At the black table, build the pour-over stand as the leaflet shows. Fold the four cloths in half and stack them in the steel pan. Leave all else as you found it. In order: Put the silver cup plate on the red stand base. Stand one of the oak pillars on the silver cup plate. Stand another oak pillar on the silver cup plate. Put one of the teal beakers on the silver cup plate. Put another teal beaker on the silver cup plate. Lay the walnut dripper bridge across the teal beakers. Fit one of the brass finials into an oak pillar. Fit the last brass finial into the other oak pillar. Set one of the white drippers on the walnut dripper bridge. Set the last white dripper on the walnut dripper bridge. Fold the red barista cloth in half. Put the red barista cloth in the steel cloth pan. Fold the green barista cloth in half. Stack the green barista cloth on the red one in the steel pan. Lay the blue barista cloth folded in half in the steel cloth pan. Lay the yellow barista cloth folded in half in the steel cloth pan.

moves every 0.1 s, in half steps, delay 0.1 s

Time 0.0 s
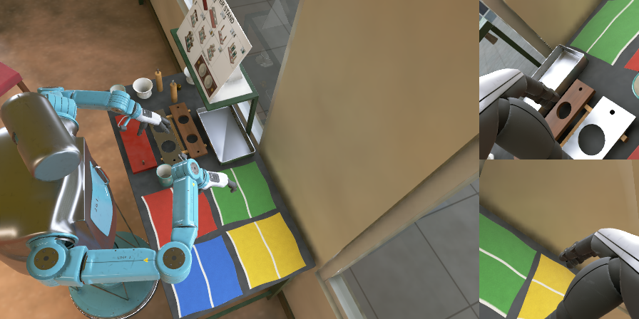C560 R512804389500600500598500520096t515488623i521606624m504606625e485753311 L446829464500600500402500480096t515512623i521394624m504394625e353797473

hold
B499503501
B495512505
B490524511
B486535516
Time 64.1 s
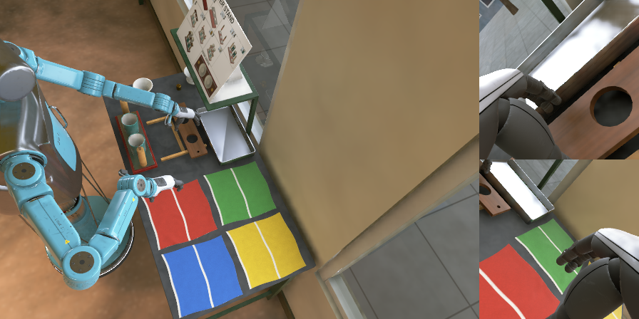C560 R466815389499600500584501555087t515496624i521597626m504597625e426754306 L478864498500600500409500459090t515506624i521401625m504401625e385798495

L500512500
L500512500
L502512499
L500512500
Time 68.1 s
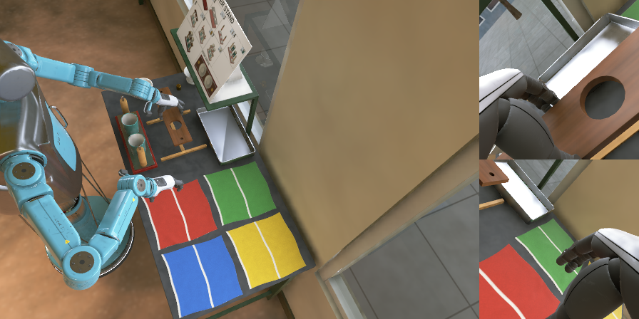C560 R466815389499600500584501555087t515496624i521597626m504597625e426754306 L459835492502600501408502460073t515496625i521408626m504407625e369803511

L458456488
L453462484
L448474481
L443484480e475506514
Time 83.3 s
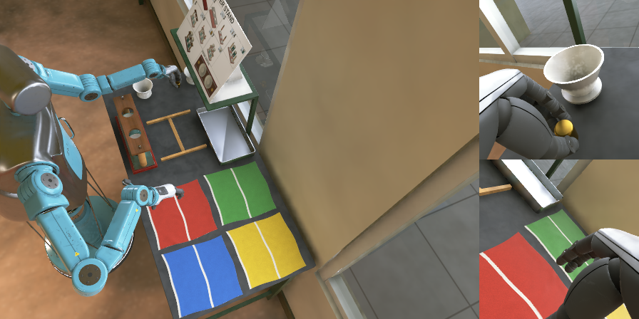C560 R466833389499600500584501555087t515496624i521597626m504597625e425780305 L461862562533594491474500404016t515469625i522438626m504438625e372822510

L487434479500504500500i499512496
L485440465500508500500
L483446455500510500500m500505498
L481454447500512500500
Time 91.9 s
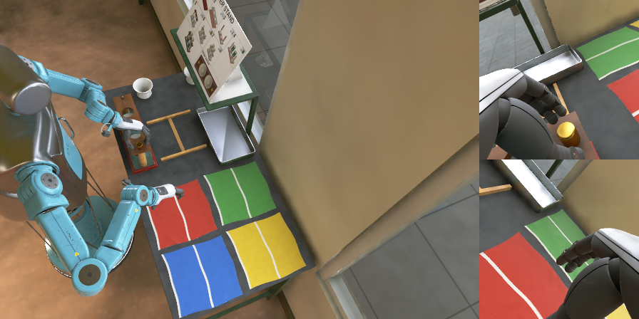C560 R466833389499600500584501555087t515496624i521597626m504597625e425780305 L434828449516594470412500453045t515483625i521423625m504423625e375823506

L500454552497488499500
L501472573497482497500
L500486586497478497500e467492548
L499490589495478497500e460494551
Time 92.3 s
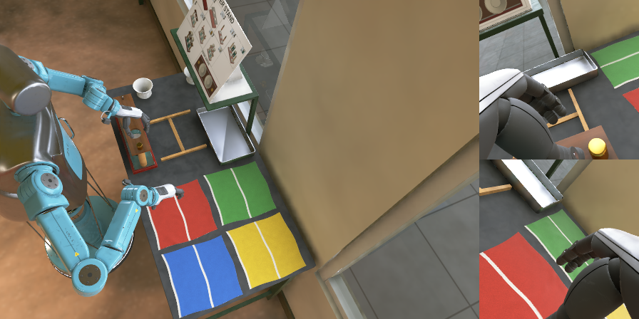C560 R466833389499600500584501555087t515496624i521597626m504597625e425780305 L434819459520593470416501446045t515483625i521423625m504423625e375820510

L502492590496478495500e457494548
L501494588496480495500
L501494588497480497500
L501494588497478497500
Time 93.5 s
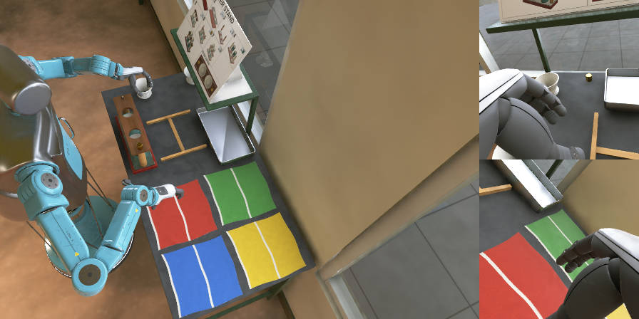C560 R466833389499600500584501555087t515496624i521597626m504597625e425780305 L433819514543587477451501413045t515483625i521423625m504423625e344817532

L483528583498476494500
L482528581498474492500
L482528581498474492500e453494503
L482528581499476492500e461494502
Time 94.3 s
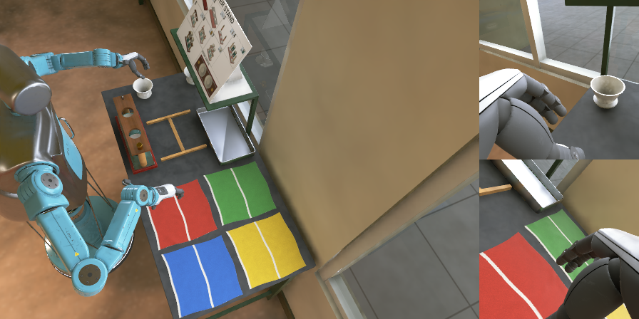C560 R466833389499600500584500555087t515496624i521597626m504597625e425780305 L426831549557582491483501401045t515483625i521423625m504423625e325815533

L491554543499486496500
L496558520499494498500
L499550504
L500536500
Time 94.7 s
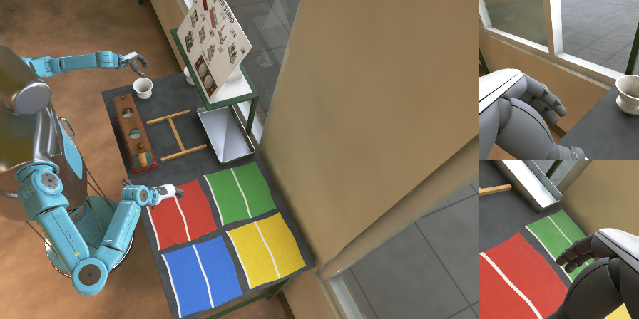C560 R466833389499600500584501555087t515496624i521597626m504597625e425780305 L424842559560580496494500400045t515483625i521423625m504423625e322819530

L500518500
hold
hold
L500500500
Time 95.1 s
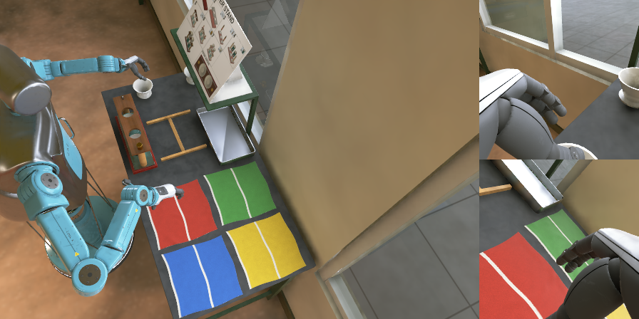C560 R466833389499600500584501555087t515496624i521597626m504597625e425780305 L424847559560580496494500400045t515483625i521423625m504423625e321820528

hold
B500502496
B501508485
B502517470
B504525456
B505532444
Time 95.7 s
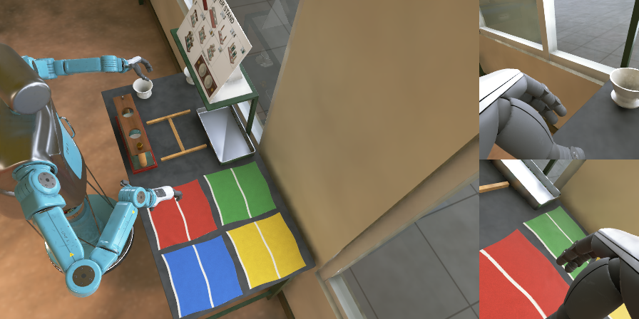C560 R464833387499600500586500551087t515496624i521597626m504597625e419780305 L430847558560580494489500401045t515483625i521423625m504423625e325820532

B506536435
B506538431
B506539431
B506537434
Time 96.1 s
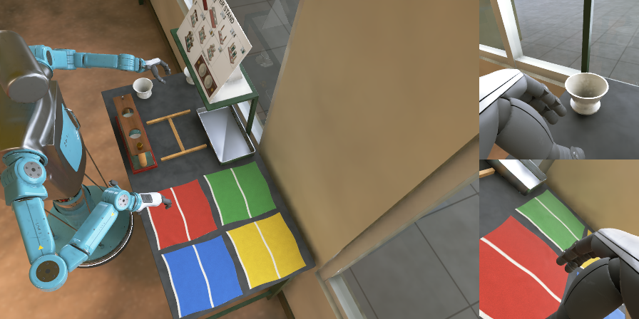C560 R453833380499600500594500534087t515496624i521597626m504597625e394780308 L452847555558580483471500404045t515483625i521423625m504423625e345820549

B505532441
B504526451
B503519465
B502511481
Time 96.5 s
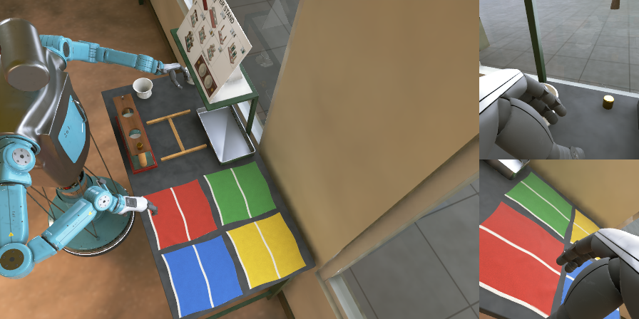C560 R442833376500600500599500516087t515496624i521597626m504597625e370780316 L472847548553580473454500411045t515483625i521423625m504423625e366820561

hold
hold
hold
hold
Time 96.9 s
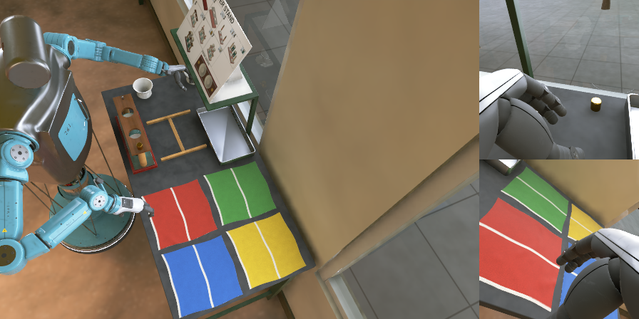C560 R440833375499600500599501513087t515496624i521597626m504597625e367780318 L476847546552580471451500413045t515483625i521423625m504423625e370820563

hold
hold
hold
L509506503
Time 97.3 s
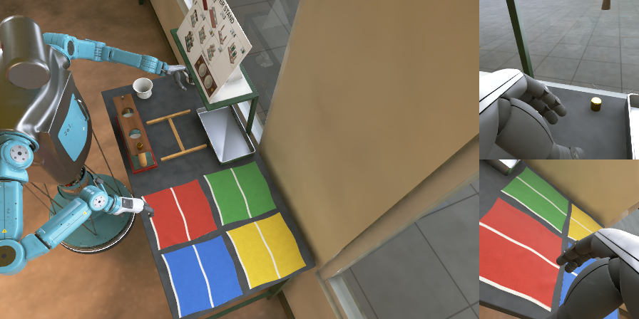C560 R440833375499600500599501513087t515496624i521597626m504597625e367780318 L476847546553580471451500413045t515483625i521423625m504423625e370820563

L521514506
L533520506
L540524508
L545528511
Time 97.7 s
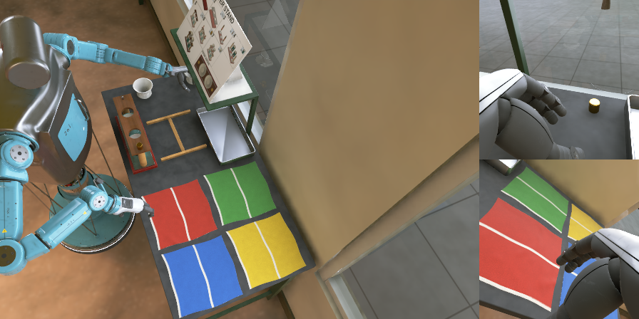C560 R440833375499600500599501513087t515496624i521597626m504597625e367780318 L482851547552580471451500413045t515483625i521423625m504423625e374822560

L548530512
L550532511
L552530511
L552528511
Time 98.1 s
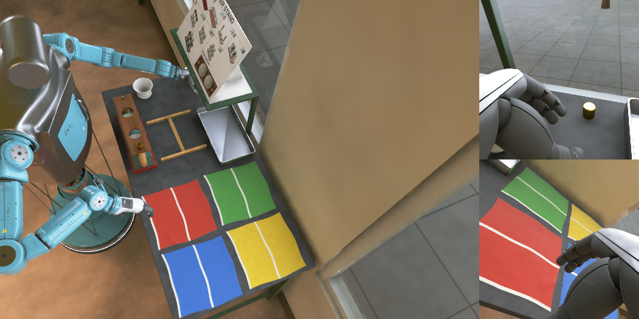C560 R440833375499600500599501513087t515496624i521597626m504597625e367780318 L491856550552580471451500413045t515483625i521423625m504423625e380823557

L552524513
L554524512
L554522512
L547518510
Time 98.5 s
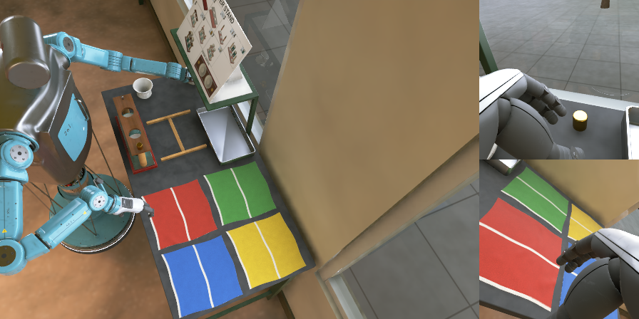C560 R440833375499600500599501513087t515496624i521597626m504597625e367780318 L502862552552580471451500413045t515483625i521423625m504423625e390822551

L540514508
L532510507
L522508503
L511504503
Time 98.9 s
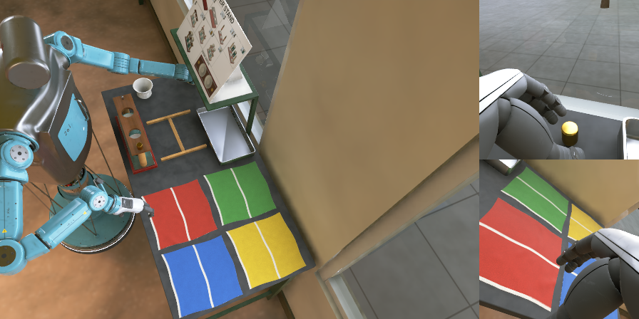C560 R440833375499600500599501513087t515496624i521597626m504597625e367780318 L511865554552580471451500413045t515483625i521423625m504423625e400819546

hold
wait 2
L500502500
L505504503
L508508504
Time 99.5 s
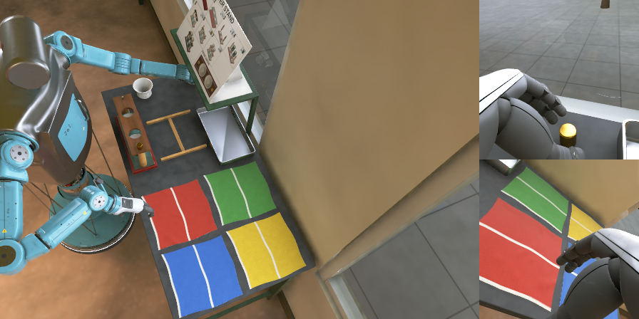C560 R440833375499600500599501513087t515496624i521597626m504597625e367780318 L511865554552580471451500413045t515483625i521423625m504423625e401819545

L508508504
L507508502
L507508502
L507510502
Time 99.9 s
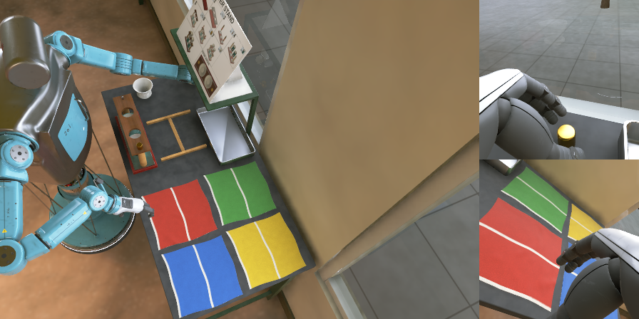C560 R440833375499600500599501513087t515496624i521597626m504597625e367780318 L513867554552580471451500413045t515483625i521423625m504423625e403818544

L505510503
L504510501
L503512501
L503510501
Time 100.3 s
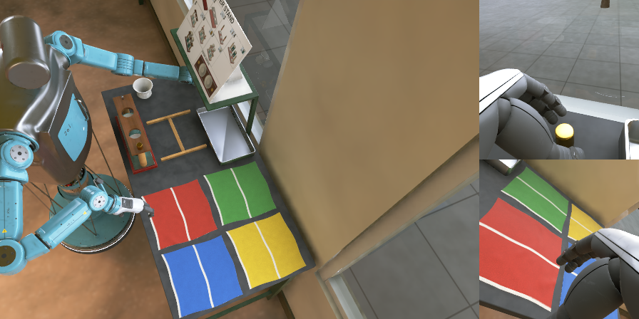C560 R440833375499600500599501513087t515496624i521597626m504597625e367780318 L514869555553580471451500413045t515483625i521423625m504423625e405818542

L501508502
hold
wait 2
Lt500494500i500505500m500505500
hold
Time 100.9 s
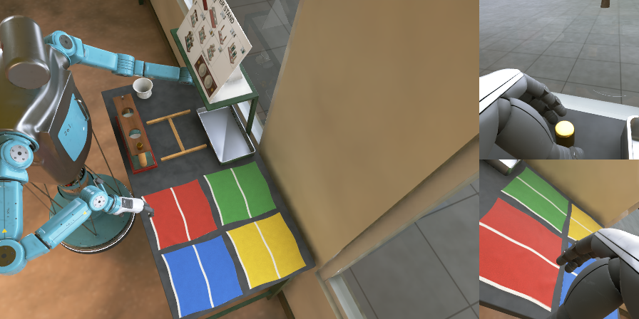C560 R440833375499600500599501513087t515496624i521597626m504597625e367780318 L514870555553580471451500413045t515483625i521423625m504423625e405818542

Li500505500m500505500
Lt500495500i500505500m500505500
Lt500496500i500505500m500505500
Lt500496500i500505500m500505500
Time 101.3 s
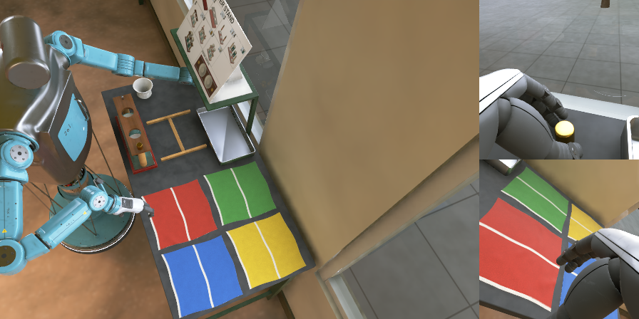C560 R440833375499600500599501513087t515496624i521597626m504597625e367780318 L514870555553580471451500413032t515477625i521429625m504429625e405818542

Lt500495500i500505500m500505500
Lt500495500i500505500m500505500
Lt500495500i500505500m500505500
Lt499498500i500501500m500503500
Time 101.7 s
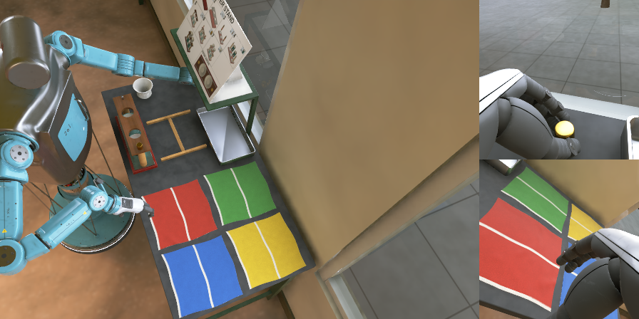C560 R440833375499600500599501513087t515496624i521597626m504597625e367780318 L514870555553580471451500413021t516471625i521435626m504436626e405818542

Lt500494498i500503499m500501499
Lt501488496i500507497m500503498
Lt501484495i500510497m501504498
Lm501505498
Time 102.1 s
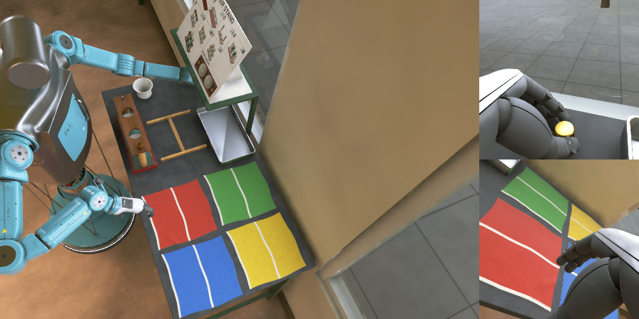C560 R440833375499600500599501513087t515496624i521597626m504597625e367780318 L514870555552580471451500413017t516469624i521437625m504437625e405818542

Li499510497
Lt500491498i499507498m500504499
hold
Lt501490497
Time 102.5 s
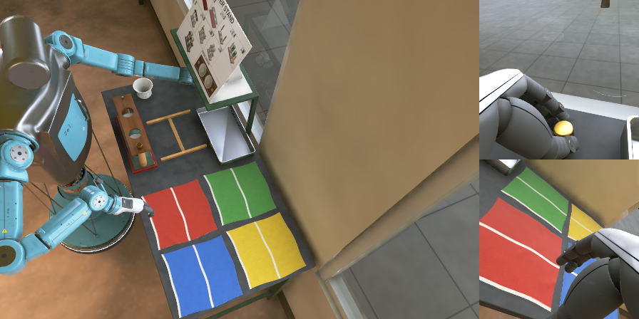C560 R440833375499600500599501513087t515496624i521597626m504597625e367780318 L514870555553580471451500413016t516469624i521438625m504437625e405818542

hold
hold
hold
hold
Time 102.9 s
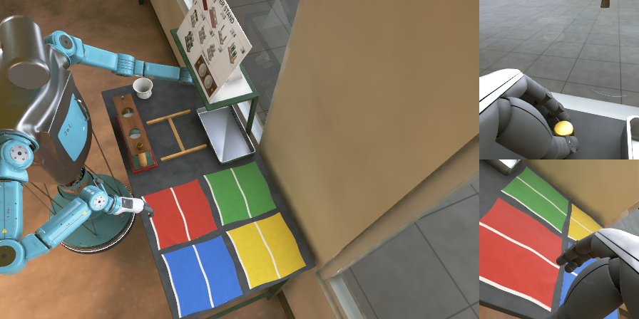C560 R440833375499600500599501513087t515496624i521597626m504597625e367780318 L514870555553580471451500413017t516469624i521438625m504437625e405818542

hold
L497488499
L492474496e485500519
L480466496
L464466493
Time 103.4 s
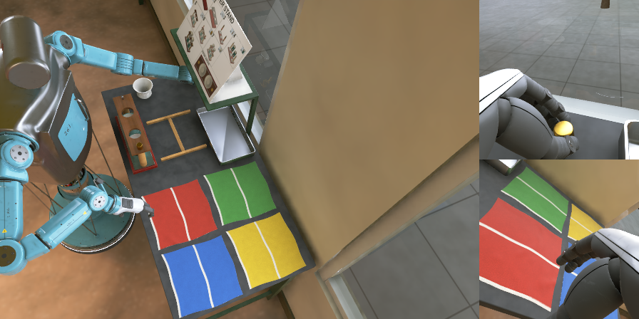C560 R440833375499600500599501513087t515496624i521597626m504597625e367780318 L513867555553580471451500413017t516469624i521438625m504437625e404818543

L450470489t501489497i500508498m500504498
L443476485t501487496i500509497m500505498
L439480486t501486496i500510497
L439480486
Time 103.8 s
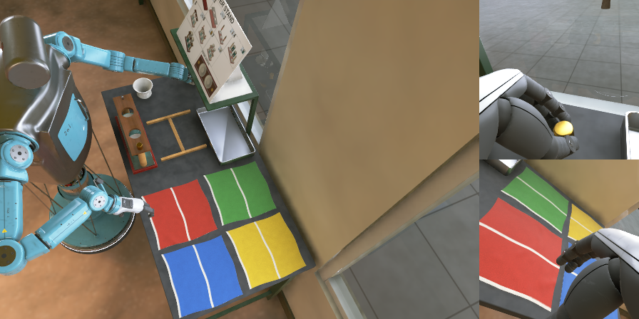C560 R440833375499600500599501513087t515496624i521597626m504597625e367780318 L502861552553580471451500413016t516469624i521438625m504438625e393821550

L441476487i499509497
L443470487e454498532
L446466488e456492533
L448466487
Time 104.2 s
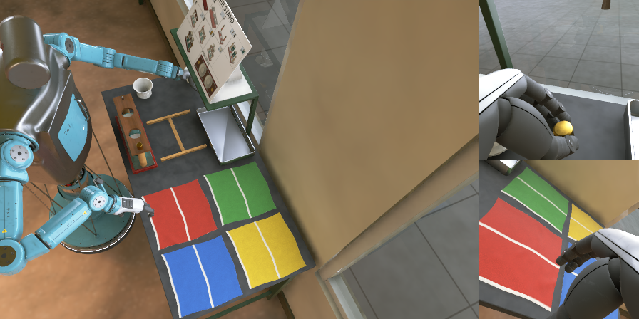C560 R440833375499600500599501513087t515496624i521597626m504597625e367780318 L490855550553580471451500413016t516469624i521438625m504438625e382823556

L448464487
L448464487
L453468490
L461474489
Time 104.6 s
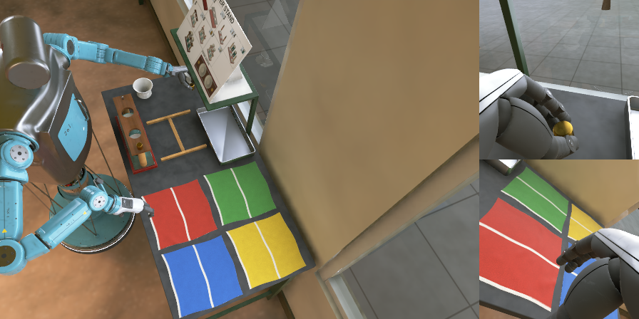C560 R440833375499600500599501513087t515496624i521597626m504597625e367780318 L479848547553580471451500413016t516469624i521438625m504438625e373821561

L470480493
L480484496
L489492497
hold
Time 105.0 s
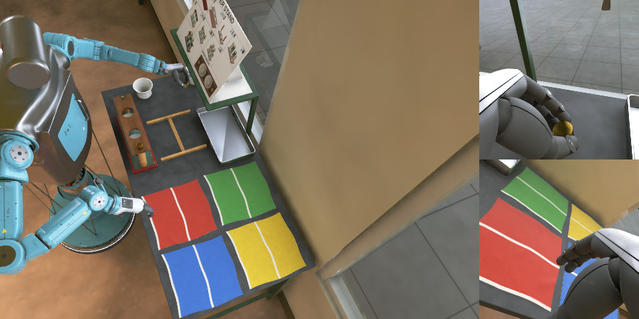C560 R440833375499600500599501513087t515496624i521597626m504597625e367780318 L473844546553580471451500413016t516469624i521438625m504438625e368820564

hold
hold
B500497504
B499489517
B498477533
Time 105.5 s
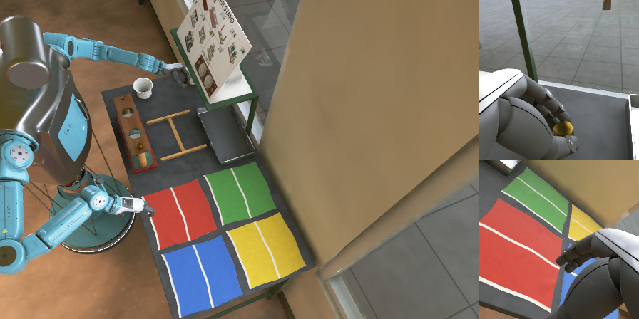C560 R441833375499600500599501514087t515496624i521597626m504597625e367780317 L472844546553580471452500412016t516469624i521438625m504438625e368820564

B497467548
B497460559
B497456565
B498456565
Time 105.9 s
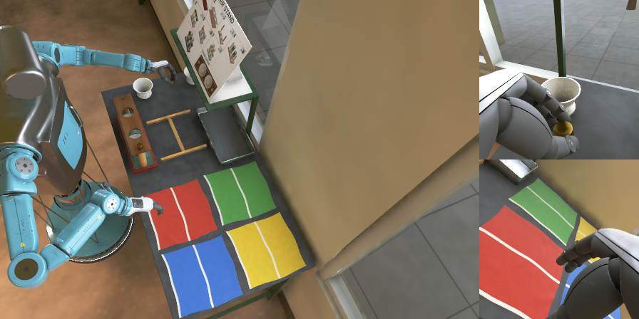C560 R450833376499600500596501529087t515496624i521597626m504597625e383780309 L454844550557580480466500406016t516469624i521438625m504438625e351820553

B498460559
B498468548
B498478534
B499490517
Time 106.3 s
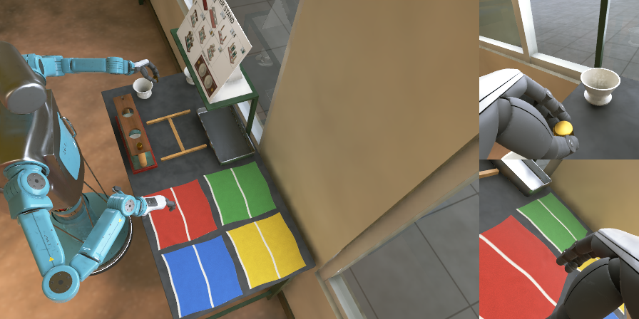C560 R460833378499600500590501544087t515496624i521597626m504597625e407780301 L436844550559580489482500402016t516469624i521438625m504438625e331820536

hold
hold
hold
hold
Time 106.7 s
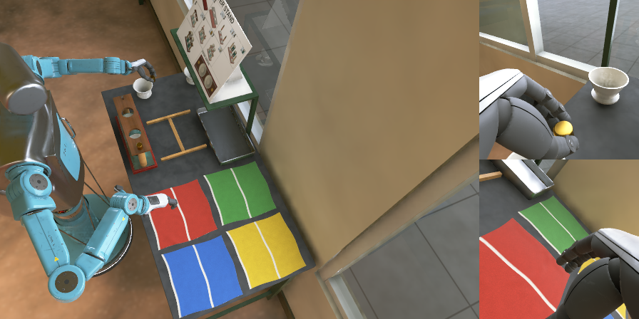C560 R461833380499600500589501546087t515496624i521597626m504597625e411780300 L434844551559580490484500401016t516469624i521438625m504438625e329820533

hold
hold
L496494495500506500500
L492486488500512500500
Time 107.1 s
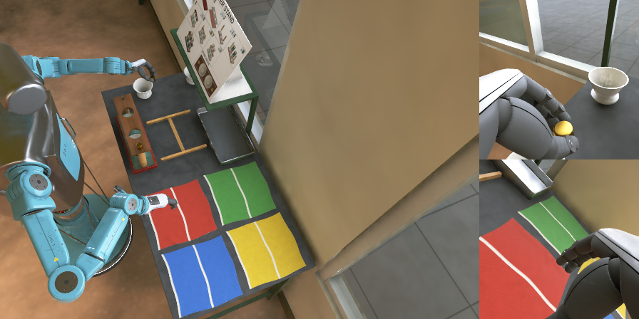C560 R461833380499600500589501546087t515496624i521597626m504597625e411780300 L434844551559580490483500401016t516469624i521438625m504438625e329820533

L488478483500518500500
L487474479500522500500
L486470477500526500500
L483468474500528500500
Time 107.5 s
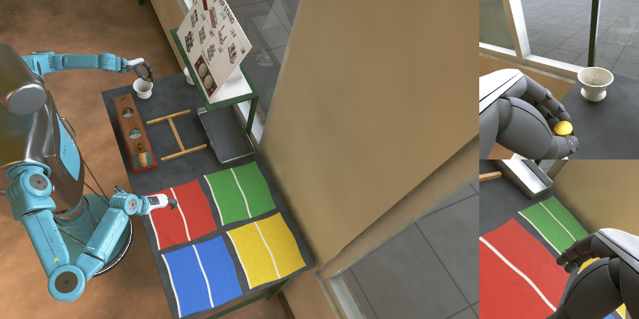C560 R461833379499600500589501546087t515496624i521597626m504597625e411780300 L431839546557580481468500405016t516469624i521438625m504438625e323814537

L483468472500528500500
L485468473500528500500
L485468473498528501500
L485468473498528501500
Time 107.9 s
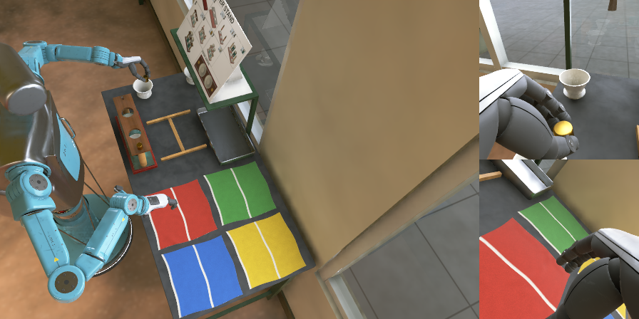C560 R461833379499600500589501546087t515496624i521597626m504597625e411780300 L428833541553580471451500413016t516469624i521438625m504438625e318807541

L485468473500528500500e478446522
L485470473500528500500
L484476471500528500500
L484482469500528500500
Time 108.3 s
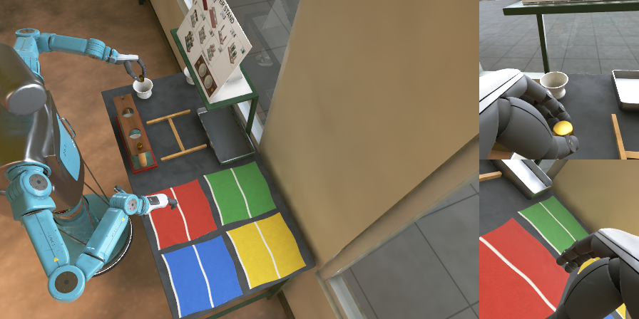C560 R461833379499600500589501546087t515496624i521597626m504597625e411780300 L424827535546580461435500424016t516469624i521438625m504438625e314796545

L482488470500528500500
L483492472500528500500
L483494472500528500500
L484494469498528501500t502486496m501506497
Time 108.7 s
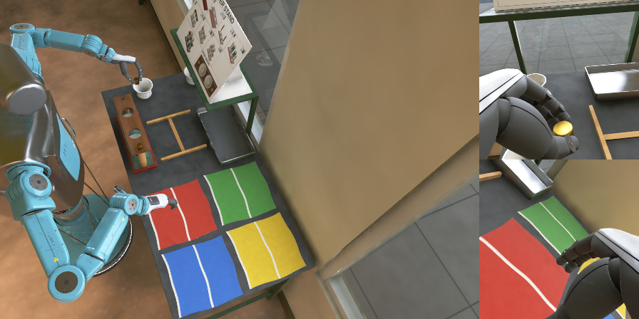C560 R461833379499600500589501546087t515496624i521597626m504597625e411780300 L420824528537580453421500439016t516469624i521438625m504438625e310791546

L484494469498530501500
L484494469500530500500
L484494469500528500500
L484494469500528500500
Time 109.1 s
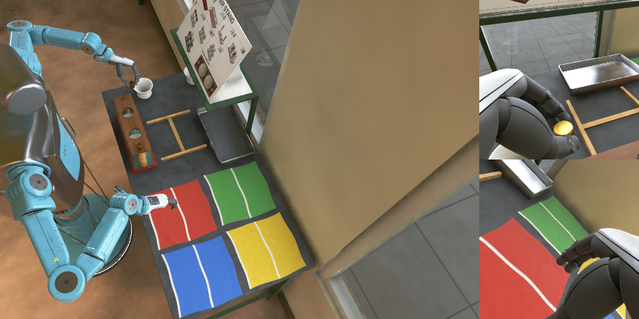C560 R461833379499600500589501546087t515496624i521597626m504597625e411780300 L416823521526580446410500457016t517469624i521438625m504438625e309788546

L482494470500528500500
L482494470500528500500
L482494470500528500500
L483496472500528500500
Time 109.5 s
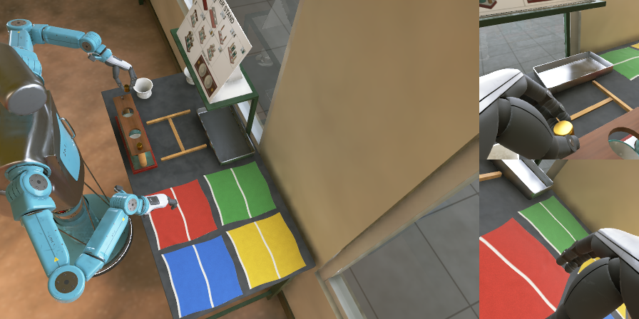C560 R461833379499600500589501546087t515496624i521597626m504597625e411780300 L412822515515580442403500476016t517469624i521438625m504438625e309787546

L481502479498524501500
L481508487498520501500
L485514492500514500500e500498500
L492518496500510500500
